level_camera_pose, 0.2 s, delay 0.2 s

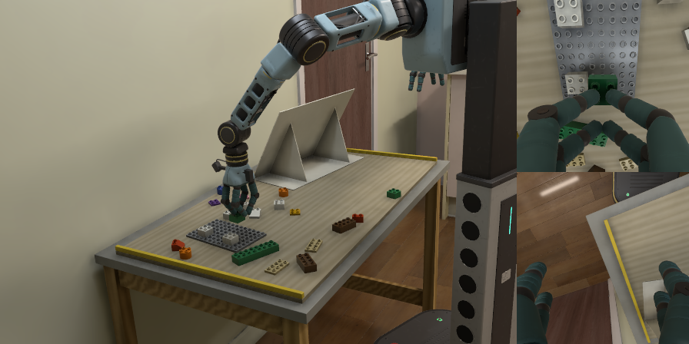R 579 416 2078, 0 100 0, -79 0 -61, 112, tips 19 -66 131, 19 66 131, -19 66 131, -19 -66 131. L -87 603 1457, 1 100 0, 67 0 75, 5, tips 19 10 131, 19 -11 131, -19 -8 129, -19 7 129. Base. Camera 1465, -2 32 95, 100 7 0
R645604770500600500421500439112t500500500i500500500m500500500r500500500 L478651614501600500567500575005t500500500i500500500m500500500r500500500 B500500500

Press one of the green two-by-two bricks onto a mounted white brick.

L473655605500600499564501577000t500495498i500507497m500503499r500497499
